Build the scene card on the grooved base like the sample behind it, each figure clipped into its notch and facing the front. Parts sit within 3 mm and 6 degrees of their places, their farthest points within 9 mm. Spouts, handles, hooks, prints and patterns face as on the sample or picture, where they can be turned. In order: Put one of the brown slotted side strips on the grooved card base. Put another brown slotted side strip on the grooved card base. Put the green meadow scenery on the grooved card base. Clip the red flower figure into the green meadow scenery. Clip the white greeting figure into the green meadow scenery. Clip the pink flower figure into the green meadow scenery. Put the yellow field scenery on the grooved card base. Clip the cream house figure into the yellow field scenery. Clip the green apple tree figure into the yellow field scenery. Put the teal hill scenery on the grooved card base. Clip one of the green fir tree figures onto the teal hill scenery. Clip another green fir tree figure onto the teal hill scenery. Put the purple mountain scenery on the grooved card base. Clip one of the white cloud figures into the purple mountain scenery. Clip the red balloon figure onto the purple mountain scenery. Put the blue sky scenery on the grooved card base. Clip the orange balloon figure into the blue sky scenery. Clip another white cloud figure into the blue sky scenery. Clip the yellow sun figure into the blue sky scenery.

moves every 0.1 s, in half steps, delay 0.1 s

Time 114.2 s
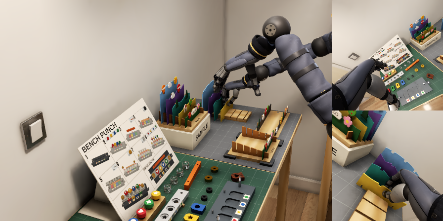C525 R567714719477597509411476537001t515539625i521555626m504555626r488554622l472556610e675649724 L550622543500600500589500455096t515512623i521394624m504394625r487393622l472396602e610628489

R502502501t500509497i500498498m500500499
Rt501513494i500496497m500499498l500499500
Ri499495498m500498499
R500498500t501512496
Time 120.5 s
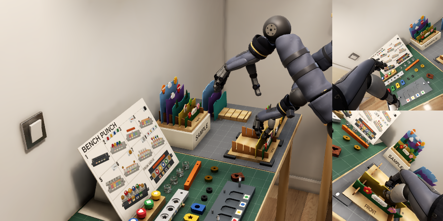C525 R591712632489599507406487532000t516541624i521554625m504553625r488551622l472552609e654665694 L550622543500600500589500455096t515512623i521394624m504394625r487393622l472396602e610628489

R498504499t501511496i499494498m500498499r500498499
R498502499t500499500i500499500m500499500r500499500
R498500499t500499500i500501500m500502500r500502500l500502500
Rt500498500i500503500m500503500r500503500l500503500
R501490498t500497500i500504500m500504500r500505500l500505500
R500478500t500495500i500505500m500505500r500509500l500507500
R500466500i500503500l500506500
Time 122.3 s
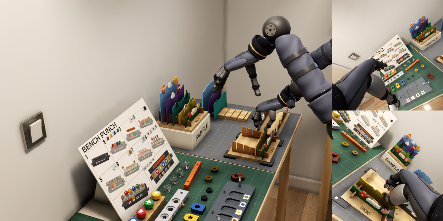C525 R590702631489599507406487532012t515533624i521560625m504561625r488562622l472563609e652662695 L550622543500600500589500455096t515512623i521394624m504394625r487393622l472396602e610628489

Rt499474502i497529502m501482476r501482483l504489494
Rt500463499i496537498m501485462r502476462l507479479
Rt501467497i495529496m501494462r503486454l506478462
Rm501499478r501499467l503491462
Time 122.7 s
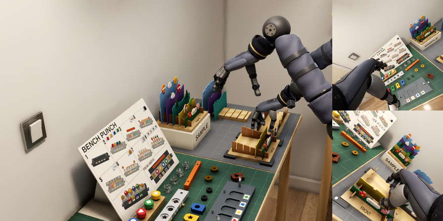C525 R590702631489599507406487532035t514515627i519583628m505546608r488547609l475555605e652662695 L550622543500600500589500455096t515512623i521394624m504394625r487393622l472396602e610628489

Rr500503488l500498477
Rt500497499m500500495r500500498l500500492
Ri500502499r500500497l500500496
R504492506t500512501i500492501e497492508
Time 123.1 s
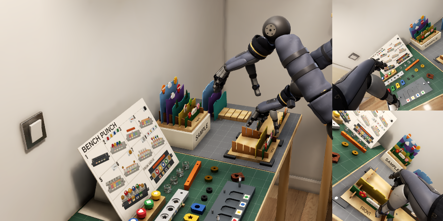C525 R590702631489599507406487532070t515488623i515604624m506543576r490540570l479539563e652662695 L550622543500600500589500455096t515512623i521394624m504394625r487393622l472396602e610628489

R510482514t500516501i500488501e500488519
R520478534t500514501i500491500l500500499e514488534
R535480560499502497500t500512500i500495498e536488555
R546486577497504497500t500513500i500493499e553484569
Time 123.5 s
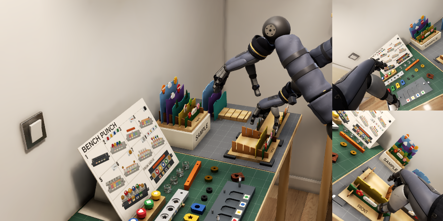C525 R593699635489599507406487532049t515503624i515591626m506544574r490540566l479539560e653661699 L550622543500600500589500455096t515512623i521394624m504394625r487393622l472396602e610628489

R551494587497506497500t500513500i500489500e565482575
R554500590497506495500t500511500i500487500e574478574
R553502587497504495500t500509500i500488500e581472572
R553506587497504495500t500508500i500488500e587466567
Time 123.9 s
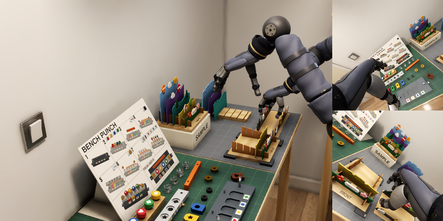C525 R602697651491599505407490535031t515516625i515581626m506544574r490540566l479539560e667656715 L550622543500600500589500455096t515512623i521394624m504394625r487393622l472396602e610628489

R552508589497504495500t500508500i500489500e591462560
R552510589497504495500t500502499i500496499e595456555
R552512589497504497500t500507498i500492498m500500498r500500498l500500498e598450546
R553514587497506497500t500499500i500499500m500500501r499500500l501500500e597444539
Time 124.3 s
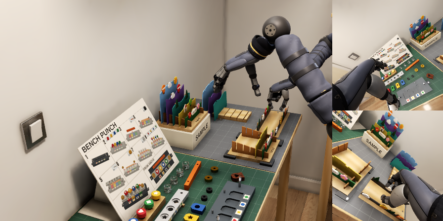C525 R615699673496600503408495539014t515527624i516567625m506543574r490540566l479539560e687648729 L550622543500600500589500455096t515512623i521394624m504394625r487393622l472396602e610629489

R553516587497506495500t500503500i500497500m501500500r500500499l501500500
R551518587497504495500t501506499i501494499m500500498r500501498l500500498
R551520587497504497500t500501500i499500500m500500501r500500501l500500501
R550524584499504497500t500501500i500499500m500500501r500500501l500500501
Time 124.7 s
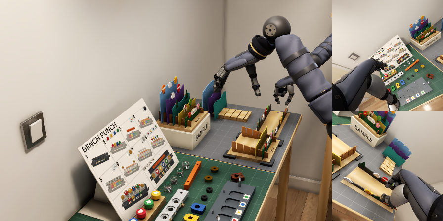C525 R627702693499600501409498542007t516530624i516562625m506543573r490540565l479539558e708635736 L550622543500600500589500455096t515512623i521394624m504394625r487393622l472396602e610628489

R547526579t499496501i499504501m500500502
R538526561t500502500i500498500m500501500
R523524539t499499501i499502501
R510518520
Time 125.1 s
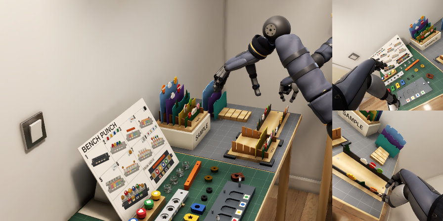C525 R636707708500600500410500544009t515530624i515563625m506543574r490540566l479539559e722625736 L550622543500600500589500455096t515512623i521394624m504394625r487393622l472396602e610628489

R506510508m500500501
hold
R500502500
hold
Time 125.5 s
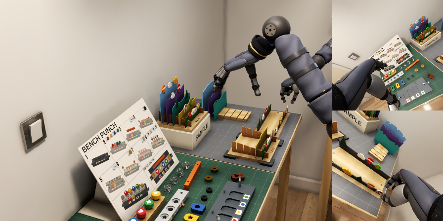C525 R638711712500600500410500544010t515529625i515565626m506544574r490540566l479539559e724624736 L550622543500600500589500455096t515512623i521394624m504394625r487393622l472396602e610628489

R500500500
hold
hold
R498514499
R494528500
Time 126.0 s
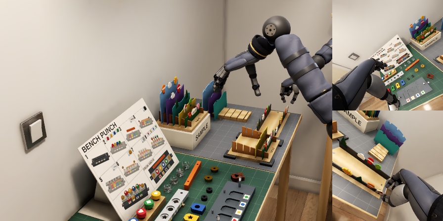C525 R638711712500600501410499544010t515529625i515565626m506544575r490540566l479539559e724625736 L550622543500600500589500455096t515512623i521394624m504394625r487393622l472396602e610628489

R494538500
R496540501t500506500i501494500
R497536501t500507500i501493500
R500528500t500507500i501493500
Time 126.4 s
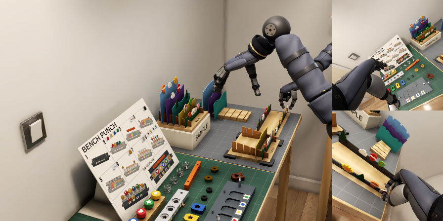C525 R637719712500600500410500544006t515532625i515562626m506544575r490540566l479539559e721629736 L550622543500600500589500455096t515512623i521394624m504394625r487393622l472396602e610628489

Rt500506500i501493500e491502501
R500504500t500502499
Rt501505498i501493497m500500499
R501500498498500499500t501510496i501490495m500500497r500500497l500500498
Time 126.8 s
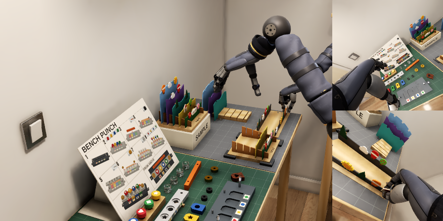C525 R637722712500600501410499544000t515536625i516557627m506544575r490540566l479539559e719631735 L550622543500600500589500455096t515512623i521394624m504394625r487393622l472396602e610628489

Rt502513496i502488495
Rm500500497r500500497l501500497
R500496500t501511496m500500497r500500497
R500484500m500500497r500500497l501501498
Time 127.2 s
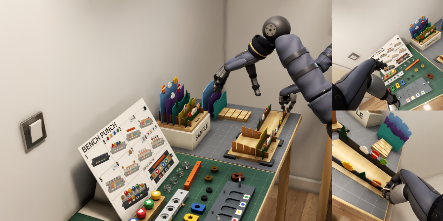C525 R637722712500600500410500544000t515537624i516557626m506544571r490540562l479539557e719631735 L550622543500600500589500455096t515512623i521394624m504394625r487393622l472396602e610628489

R497466497m500500497r500500497l500500498
R488450479
R477440456502500501500m500500497r500501497l500500498
R463444435
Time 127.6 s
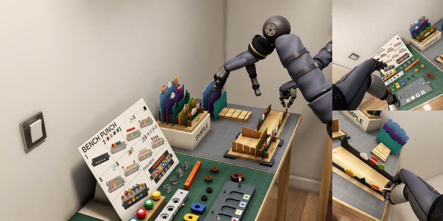C525 R635714709500600500410500544000t515537624i516556626m506544568r491540559l479539554e720628736 L550622543500600500589500455096t515512623i521394624m504394625r487393622l472396602e610628489

R455456421502502501500m500500497l500501498
R448466415m500500497r499501498e422550495
R447474413499500502500e412554487
R448478411501500503500t502511497m500501498r499501499l500501499e405558476
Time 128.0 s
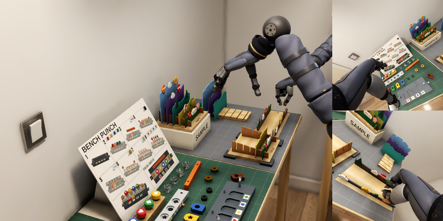C525 R625704691499600501410498544000t515537624i516556626m507544564r490541557l479540552e708636735 L550622543500600500589500455096t515512623i521394624m504394625r487393622l472396602e610628489

R448482409e400560464
R448484409e399556455
R448488409501502503500e400552447
R448492409e402546440
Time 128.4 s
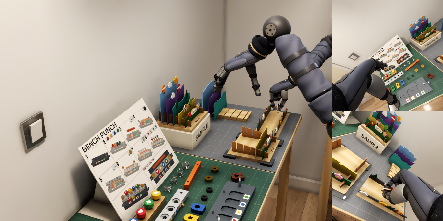C525 R615701674498600502411497545000t515537624i516556626m507545562r490542556l478541551e686649728 L550622543500600500589500455096t515512623i521394624m504394625r487393622l472396602e610628489

R448496409e407540431
R447498408e414534424
R447498408501502503500e419528420
R448502409e426522418
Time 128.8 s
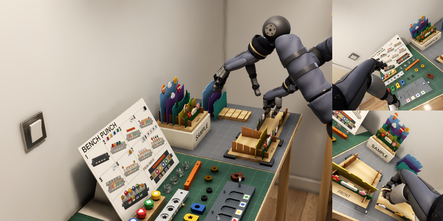C525 R602699651497600502411496546000t515537624i516556626m507545562r490542556l478541551e665658713 L550622543500600500589500455096t515512623i521394624m504394625r487393622l472396602e610628489

R450508411e435518417
R450514416e445514418
R456518424e457510426
R472522446e476508447
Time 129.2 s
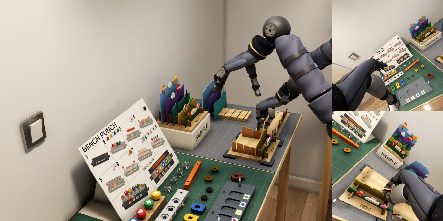C525 R592701634496600503412495546000t515537624i516556626m507545562r490542556l478541551e651662694 L550622543500600500589500455096t515512623i521394624m504394625r487393622l472396602e610628489

R486522472499500502500
R493514489
R497506497
hold
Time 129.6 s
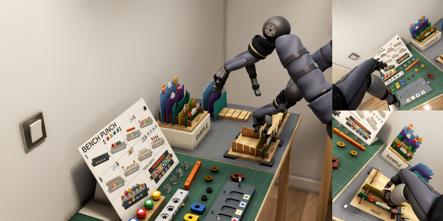C525 R587706626496600503412495546000t515537624i516556626m507545562r490542556l478541551e647663686 L550622543500600500589500455096t515512623i521394624m504394625r487393622l472396602e610628489

hold
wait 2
R502500501
hold
hold
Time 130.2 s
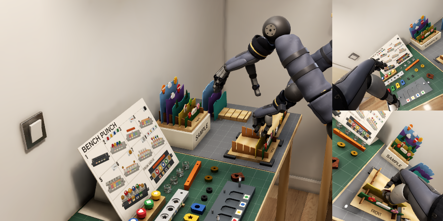C525 R588706625495600503412495546000t515537624i516556626m507545562r490542556l478541551e647664686 L550622543500600500589500455096t515512623i521394624m504394625r487393622l472396602e610628489

hold
R500498500502498501500
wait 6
R502502501
R503506499501498498500
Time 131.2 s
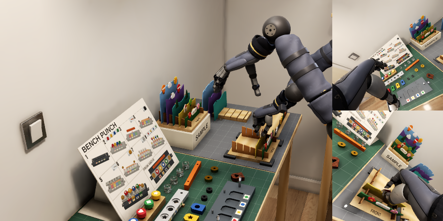C525 R587705625495600504411494545000t515537624i516556626m507545562r490542556l478541551e647663686 L550622543500600500589500455096t515512623i521394624m504394625r487393622l472396602e610628489

R503508499
R500508500500500500500
R499508502
R497508501
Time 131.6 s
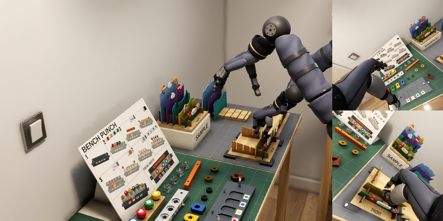C525 R588707625496600504411495545000t515537624i516556626m507545562r490542556l478541551e647664686 L550622543500600500589500455096t515512623i521394624m504394625r487393622l472396602e610628489

R497510501
R500512500
R502510501
hold
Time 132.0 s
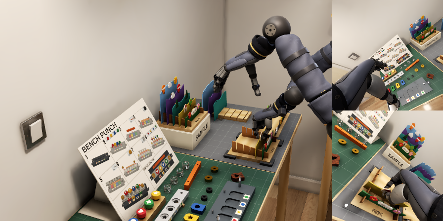C525 R587709625496600504411495545000t515537624i516556626m507545562r490542556l478541551e648665685 L550622543500600500589500455096t515512623i521394624m504394625r487393622l472396602e610628489

hold
hold
R500508500t503514495i502485494r500501500
R500518500t503515495i502484494
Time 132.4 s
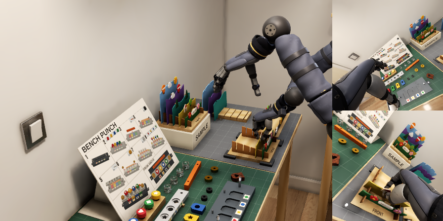C525 R588710625496600504411494545000t515537624i516556626m507545562r490542556l478541551e648665685 L550622543500600500589500455096t515512623i521394624m504394625r487393622l472396602e610628489

R502522501
R502520501
R502514501
R502514501
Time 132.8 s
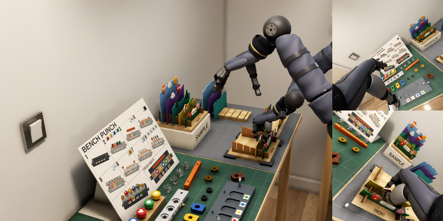C525 R588712625495600504411494545000t515537624i516556626m507545562r490543556l478541551e649666685 L550622543500600500589500455096t515512623i521394624m504394625r487393622l472396602e610628489

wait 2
R502508501t502507498i502492497
R502504501t500501500i500499500
R500504500t500498500i500501500
Rt500497500i499502500
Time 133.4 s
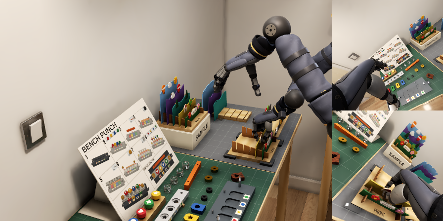C525 R588712625495600504411494545000t515537624i516557626m507545562r490543556l478541551e649666685 L550622543500600500589500455096t515512623i521394624m504394625r487393622l472396602e610629489

R502502501t500496500i499503500
Rt500494500i499507500m500500502r500499502l500499501
R501498503i499506499m500497504r500499504l500499504
R502484507i500503499m500499505l500499503e494490511
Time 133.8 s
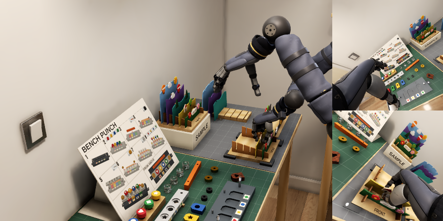C525 R588713625496600504411495545008t515531624i515563626m507545564r490542557l478541552e649666685 L550622543500600500589500455096t515512623i521394624m504394625r487393622l472396602e610628489

R505468516t500499500m500499508r500499506l501499505e495484521
R512462544l501499504e510484546
R522460573499500497500m500500505r500499505l501499504e527482570
R530466592r500500502e541478586
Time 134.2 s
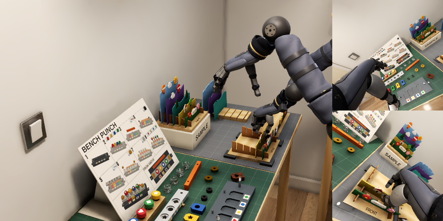C525 R590706632496600504411495545010t515529624i515564625m507543572r490541564l478539558e650663690 L550622543500600500589500455096t515512623i521394624m504394625r487393622l472396602e610628489

R532476599499498497500m499500502r500500501e552474589
R533486602r500500501e563472589
R533492602499500497500e571470585
R532494604e577466579
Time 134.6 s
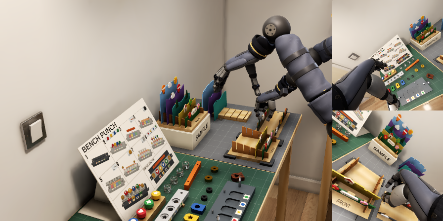C525 R597701654497600502410497544010t515529624i515564625m506543574r490540566l479539559e661658709 L550622543500600500589500455096t515512623i521394624m504394625r487393622l472396602e610628489

R532498604499500497500e581462572
R532500604e584458564
R535504603499500497500e586456557
R533508602497498497500e585454548
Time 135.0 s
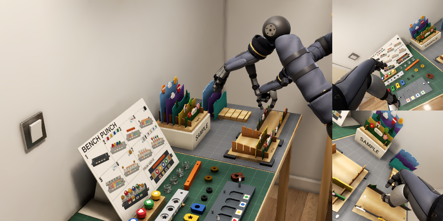C525 R604701677499600501410498544010t515529624i515564625m506543574r490540566l479539559e678649725 L550622543500600500589500455096t515512623i521394624m504394625r487393622l472396602e610628489

R531512601e584452539
R532516599
R531520591
R523522565
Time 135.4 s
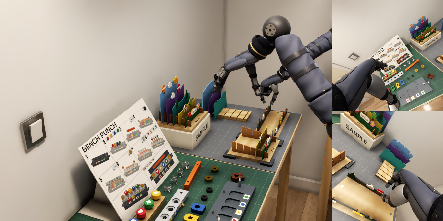C525 R610703697500600500410500543010t515529624i515564625m506543574r490540566l479539559e697639734 L550622543500600500589500455096t515512623i521394624m504394625r487393622l472396602e610628489

R513520538
R504514518
R500508506
hold
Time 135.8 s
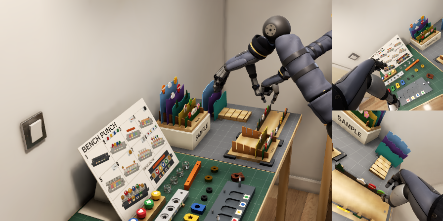C525 R613708707500600500410500543010t515529624i515564625m506543574r490540566l479539559e704636736 L550622543500600500589500455096t515512623i521394624m504394625r487393622l472396602e610628489

hold
hold
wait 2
R500514500
R498528499
